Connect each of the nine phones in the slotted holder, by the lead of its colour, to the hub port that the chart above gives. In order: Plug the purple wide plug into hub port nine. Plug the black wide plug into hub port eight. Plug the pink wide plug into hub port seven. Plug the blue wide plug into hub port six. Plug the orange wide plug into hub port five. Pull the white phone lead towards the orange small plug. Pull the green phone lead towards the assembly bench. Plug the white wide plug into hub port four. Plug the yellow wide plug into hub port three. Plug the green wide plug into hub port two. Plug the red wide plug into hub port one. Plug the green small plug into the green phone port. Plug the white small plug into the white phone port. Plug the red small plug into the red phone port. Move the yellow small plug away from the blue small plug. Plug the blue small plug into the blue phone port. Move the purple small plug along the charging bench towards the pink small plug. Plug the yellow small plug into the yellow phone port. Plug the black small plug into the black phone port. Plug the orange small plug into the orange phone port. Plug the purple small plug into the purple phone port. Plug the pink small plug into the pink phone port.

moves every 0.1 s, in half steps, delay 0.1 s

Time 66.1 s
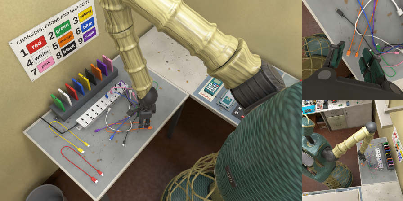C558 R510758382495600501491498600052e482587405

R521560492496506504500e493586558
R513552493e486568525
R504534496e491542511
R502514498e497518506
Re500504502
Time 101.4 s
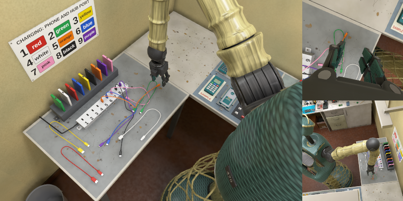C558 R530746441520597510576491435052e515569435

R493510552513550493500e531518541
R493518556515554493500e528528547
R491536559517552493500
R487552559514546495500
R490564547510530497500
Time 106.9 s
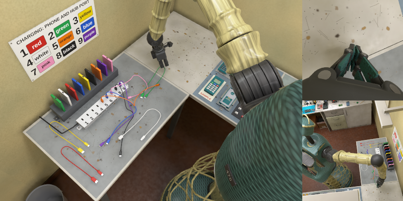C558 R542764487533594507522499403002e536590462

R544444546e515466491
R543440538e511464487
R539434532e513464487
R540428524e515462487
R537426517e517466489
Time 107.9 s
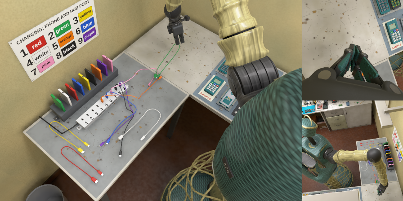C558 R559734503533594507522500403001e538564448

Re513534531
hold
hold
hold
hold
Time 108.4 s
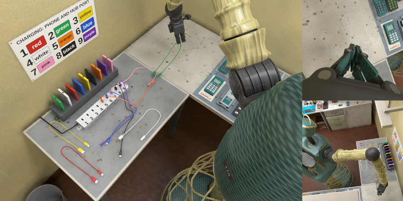C558 R560733502533594507522500403001e539566449

R498506504
R497510506
R497510510
hold
hold
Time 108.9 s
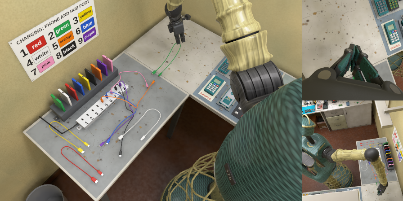C558 R559734503533594507522500403001e540568451

R500504502
hold
hold
hold
hold
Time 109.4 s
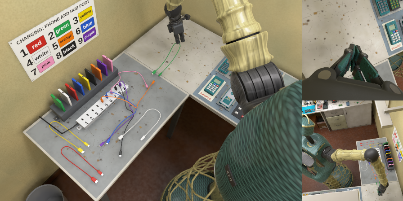C558 R559735504533594507522500403001e540569452

hold
hold
hold
hold
hold
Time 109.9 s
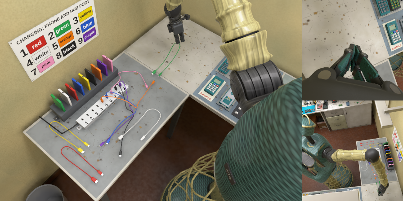C558 R559735504533594507522499403001e540568451

hold
hold
hold
hold
hold
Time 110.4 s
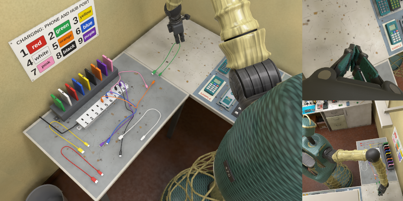C558 R559735504533594507522499403001e539567450

hold
hold
hold
hold
R501490492
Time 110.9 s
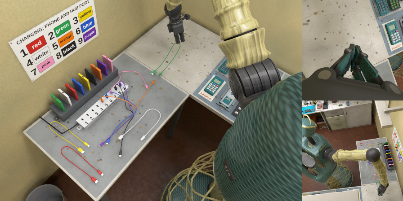C558 R559735504533594507522500403001e539567450

R497476486e498504502
R494456471e491486483
R492438455e496468472
R488424435500502500500e504452460
R487418417e504446450
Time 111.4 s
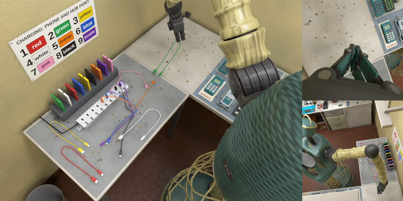C558 R557724497533594508522500403001e536554437

R489424399500504498500e499452446
R488438386500506498500
R486458380500506498500
R485476376498506498500
R485496378498506498500
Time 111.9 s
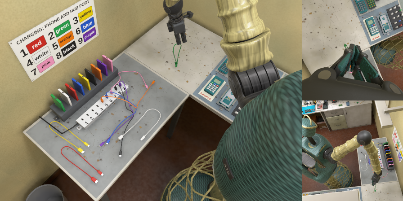C558 R553707468534594508519501402002e530539413

R484512382498508500500
R481532392496510500500
R480554408496510498500
R492586437496510498500
R504604460496510500500
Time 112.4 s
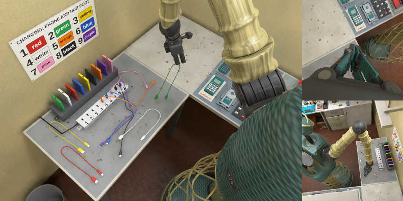C558 R549714437537593505511501401001e512547405

R521608492498508500500
R534608519500506502500
R540606542500504502500
R545604554
R547598560
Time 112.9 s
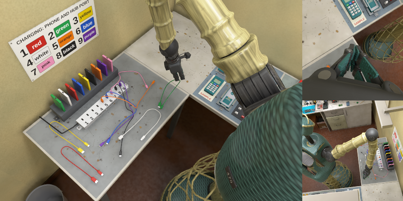C558 R557743440538593502506500400002e502578428

R553592561
R555584563502500502500
R556578565
R551566561
R542550552502500500500
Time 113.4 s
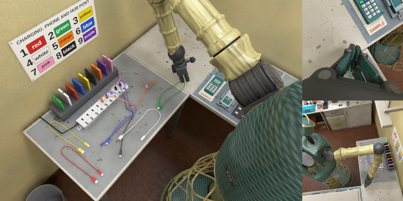C558 R572768458537593501505499400002e510602450

R529532537
R518518522
R507508509
R502504498
R500504496
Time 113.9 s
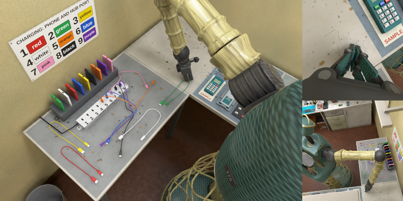C558 R577775466537593502505500400001e514608455

R500504496
R500504496
hold
R498504498
hold
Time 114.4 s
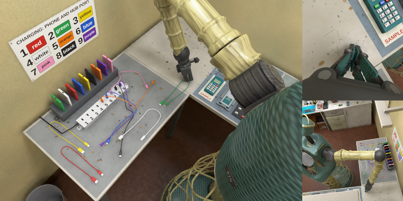C558 R577775465537593502505501400001e514609455

hold
R500504500500500500511
hold
hold
hold
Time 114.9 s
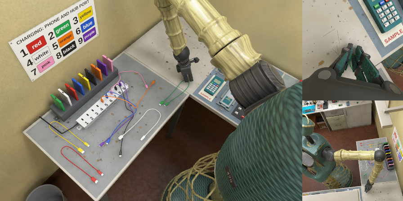C558 R577775465537593502505500400011e514608455

hold
R500500500
R500494500
R502482500
R502468498500500500539
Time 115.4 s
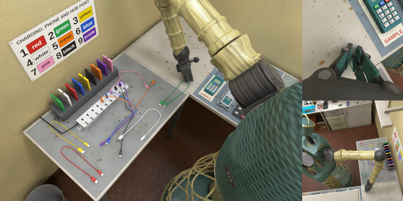C558 R577773466537593502505500400013e514607455

R500458496
R500454496
R502456496
R502464498
R502474498
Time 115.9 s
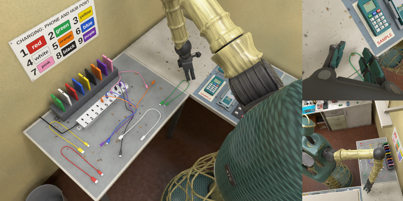C558 R577762465537593502505500400051e517595452

R500484498
hold
hold
hold
hold
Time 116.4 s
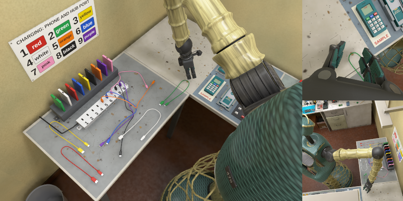C558 R577761465537593502505500400052e517593452

hold
hold
hold
hold
R502496496
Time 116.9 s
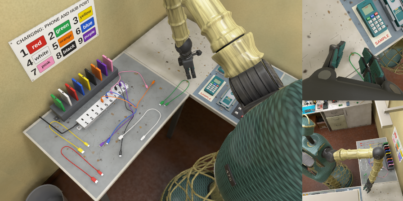C558 R577761465537593502505500400052e517593451

R503494494
R503494492
R501496494
R500498498
hold
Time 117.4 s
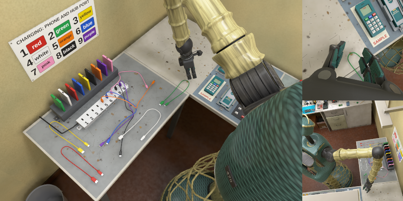C558 R578759464537593502505500400052e517592451

hold
R500490498
R497476494
R484460478500498500500
R469452461500496502500
